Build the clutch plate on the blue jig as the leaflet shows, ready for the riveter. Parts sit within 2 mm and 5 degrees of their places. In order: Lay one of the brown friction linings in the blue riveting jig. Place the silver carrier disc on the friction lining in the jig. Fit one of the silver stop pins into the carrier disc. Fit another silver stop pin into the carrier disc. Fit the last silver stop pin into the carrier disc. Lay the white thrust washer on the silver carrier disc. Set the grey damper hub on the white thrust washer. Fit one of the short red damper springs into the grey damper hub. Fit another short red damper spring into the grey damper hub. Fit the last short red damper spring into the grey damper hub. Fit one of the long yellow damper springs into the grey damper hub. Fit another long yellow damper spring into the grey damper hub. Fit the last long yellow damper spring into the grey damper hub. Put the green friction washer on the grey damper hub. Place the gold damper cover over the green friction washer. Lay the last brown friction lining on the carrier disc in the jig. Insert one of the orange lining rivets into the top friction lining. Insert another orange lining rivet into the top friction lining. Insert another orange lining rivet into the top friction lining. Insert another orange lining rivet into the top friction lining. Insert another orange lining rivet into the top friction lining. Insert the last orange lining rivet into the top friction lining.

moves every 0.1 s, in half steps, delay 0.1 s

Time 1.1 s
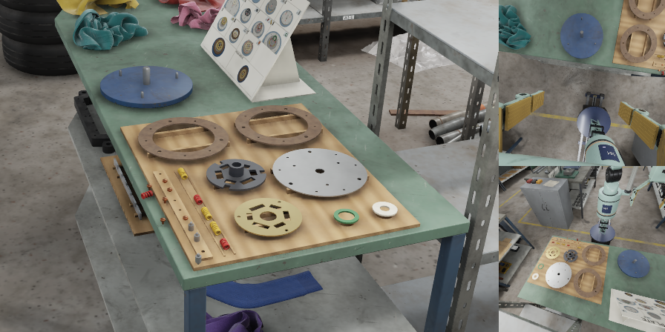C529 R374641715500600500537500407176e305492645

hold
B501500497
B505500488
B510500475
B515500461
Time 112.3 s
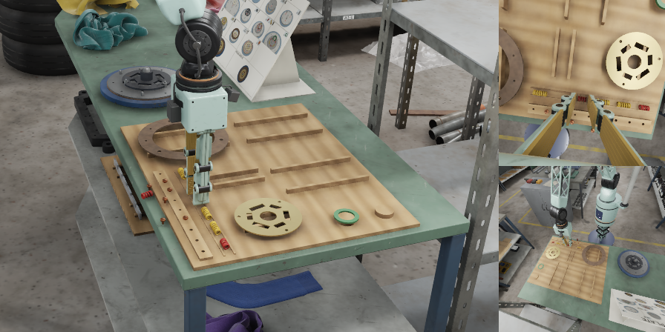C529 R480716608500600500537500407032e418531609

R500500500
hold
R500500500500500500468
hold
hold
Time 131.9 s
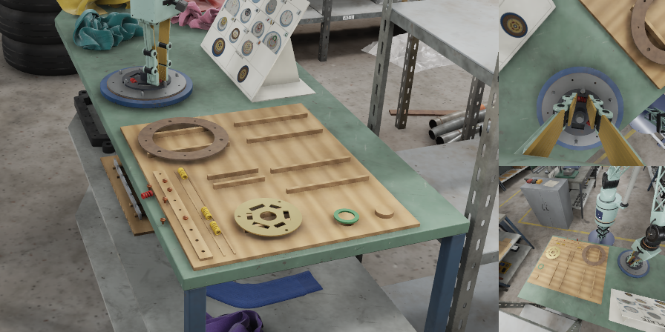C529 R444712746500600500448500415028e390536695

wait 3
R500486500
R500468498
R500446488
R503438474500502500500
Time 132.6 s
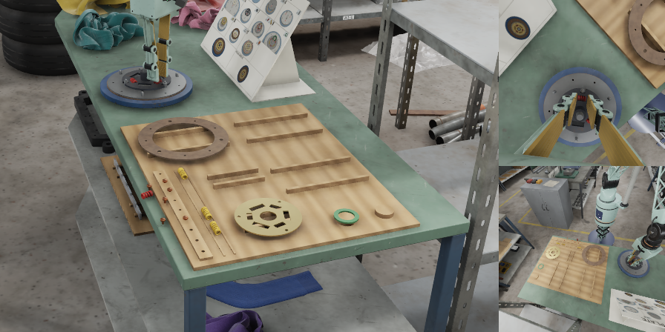C529 R444708746500600500448500415028e389535694

R504444450500504500500
R504462427500506500500
R506484405500508502500
R507496391500508502500
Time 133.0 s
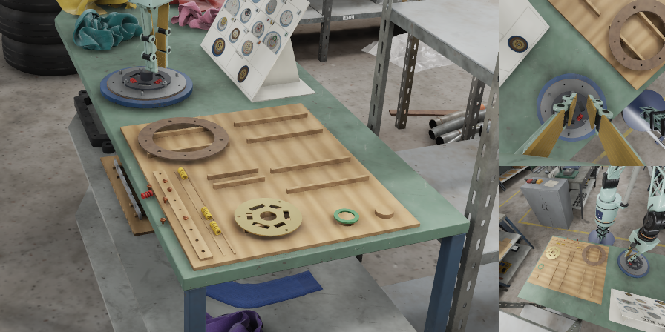C529 R445698734501600501445501416028e385526685

R509504383498508502500
R507504383498508502500
R507504383496510501500
R507504383496510501500
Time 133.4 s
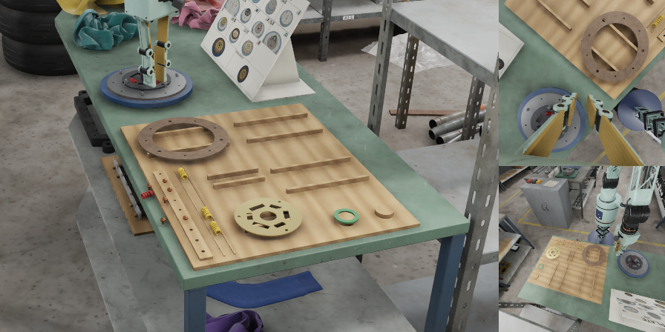C529 R447699710500600502441502420028e387520671

R507504383496508501500
R509504383496508499500
R507506383496508499500
R507504383496510501500
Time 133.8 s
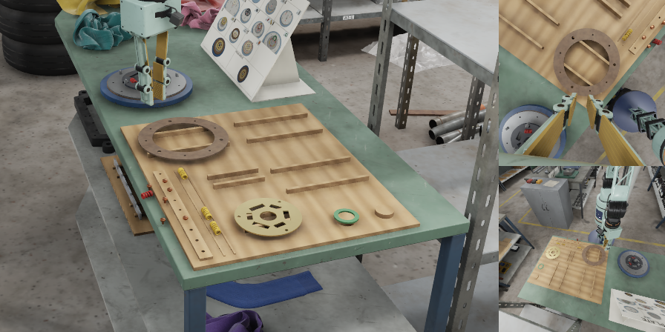C529 R448700686500600502436502424028e390516658

R507504383496510501500
R509504383496508501500
R507506383496508499500
R509504382496508499500
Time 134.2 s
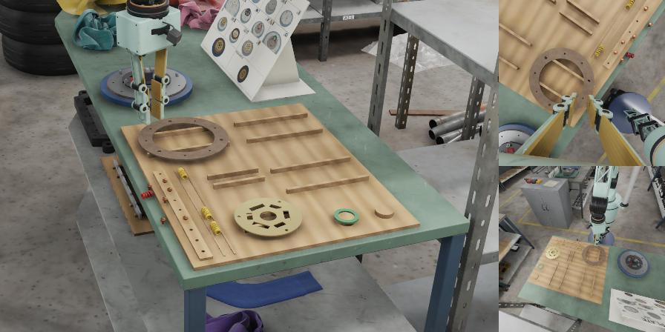C529 R449700662500600502431501428028e393514644

R507504383496510499500
R509504383496510501500
R507506383496508501500
R509506383494508501500
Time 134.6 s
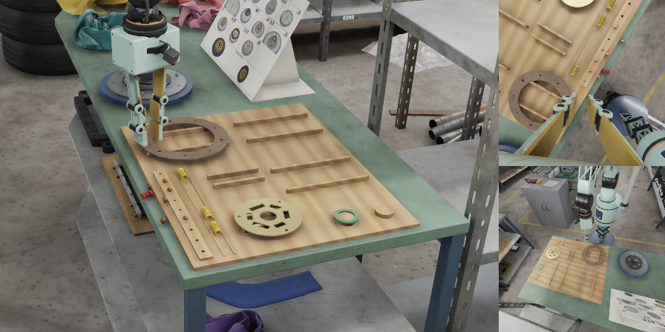C529 R451701638500600502426502432028e395513629

R507506393494508499500
R508508410494508499500
R505522436
R504538460496502501500
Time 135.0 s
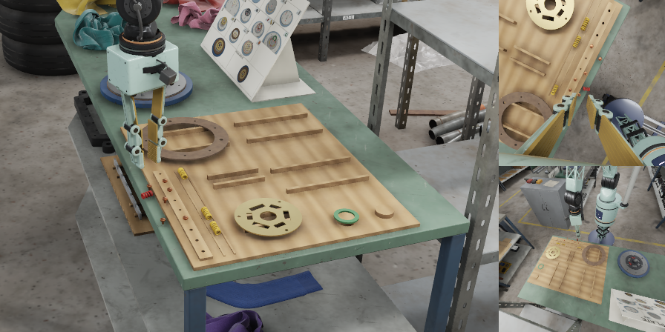C529 R452703618500600502423501436028e397513616

R503544482
R503538495
R500520500
hold
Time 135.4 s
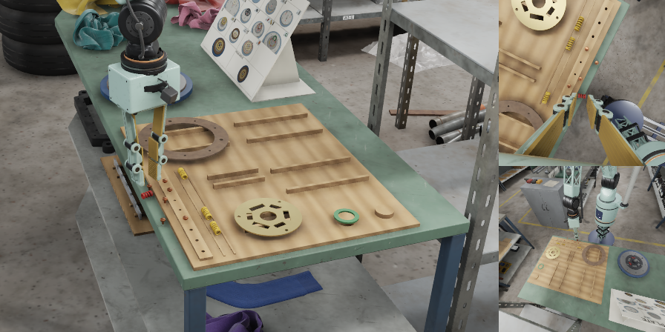C529 R452711614499600501423500437028e404518613

R500500500
hold
hold
hold
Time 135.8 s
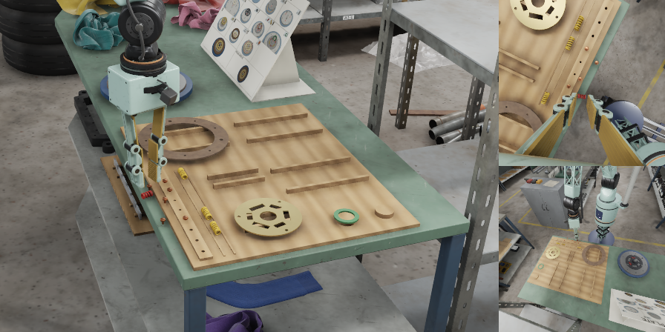C529 R452711614500600500423500437028e404519613

R502508500500502500500
R502518500
R502530500500502500500
R502534500500502500500
R502528500
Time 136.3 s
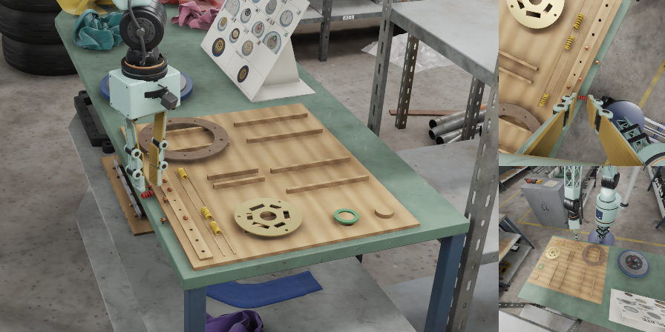C529 R452714614500600500422500438028e407521613

R502518500500502498500
R498508500
hold
hold
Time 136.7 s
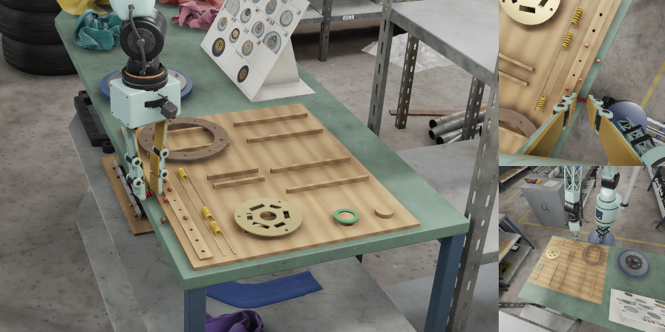C529 R453719614500600500421500439028e410524613

R500502500500500500472
hold
hold
hold
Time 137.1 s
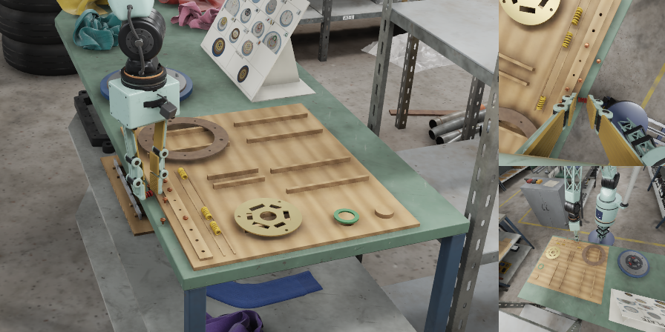C529 R453719614501600500421501439026e410524613

hold
hold
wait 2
R500486500
R500468502500498500500
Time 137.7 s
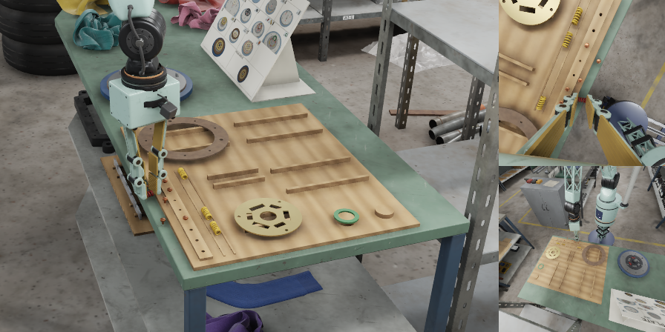C529 R453719614500600500421500439022e410523613

R498442510500494500500
R498428520500490502500
R495434538500482502500
R494452552500476502500
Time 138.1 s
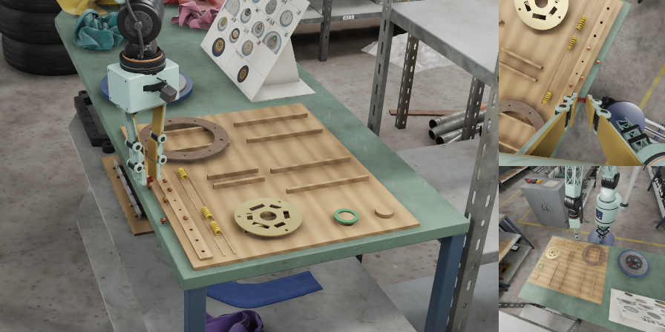C529 R452708616501600500424501436022e402517614

R495476568500468502500
R493490578500462502500
R492498584502460500500
R492496584504460501500
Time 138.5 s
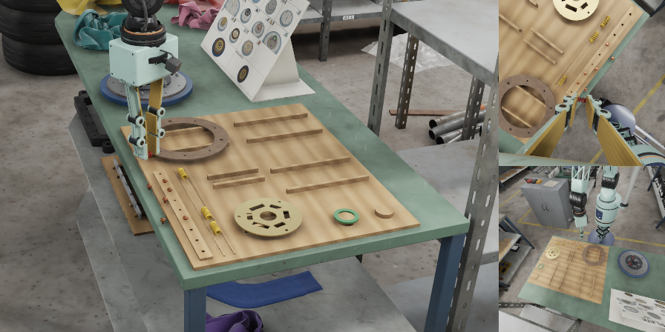C529 R451702629500600499439499420022e396513623

R492496584504460501500
R491496586504460501500
R490498584504460501500
R490498584504460501500
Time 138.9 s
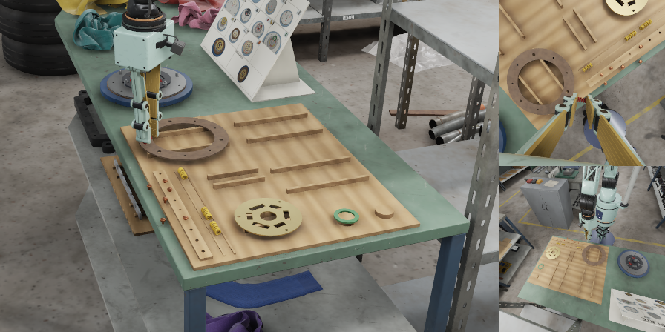C529 R449701646500600499465499406022e394513634

R490498584504460501500
R492496584502460500500
R492496584502460500500
R492498584504460501500
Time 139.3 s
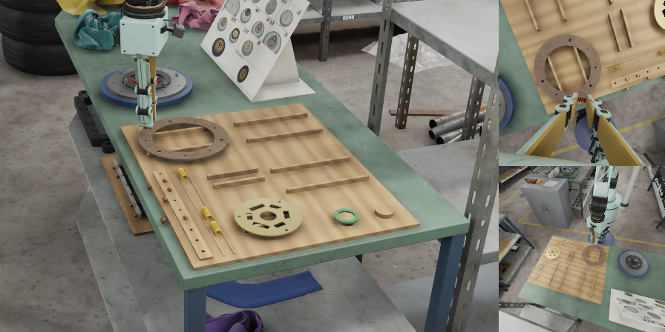C529 R447700666501600498497498400022e391514647

R490498584504460501500
R490498584504460501500
R490498584504460501500
R492498584504460501500
